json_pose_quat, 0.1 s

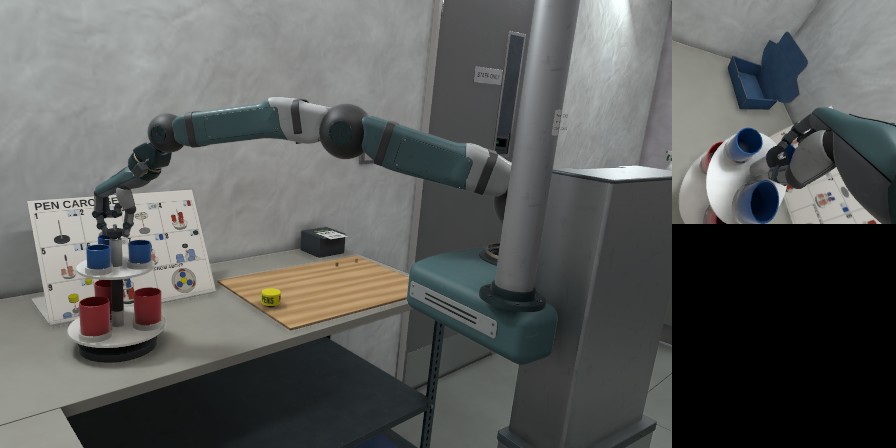R 635 554 258, 0 0 -100, 73 68 0, 14, tips 11 26 125, 18 67 125, 7 44 70. Camera -502 788 564, 80 -55 -24, -55 -83 7
{"arm": {"position": [0.635, 0.554, 0.258], "rotation": [0.001, 0.399, 0.917, 0.000], "gripper": 0.014, "thumb": [0.011, 0.026, 0.125], "index": [0.018, 0.067, 0.125], "middle": [0.007, 0.044, 0.070]}}

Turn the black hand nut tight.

{"arm": {"position": [0.634, 0.554, 0.259], "gripper": 0.001, "thumb": [0.014, 0.026, 0.125], "index": [0.014, 0.068, 0.125], "middle": [0.007, 0.044, 0.069]}}
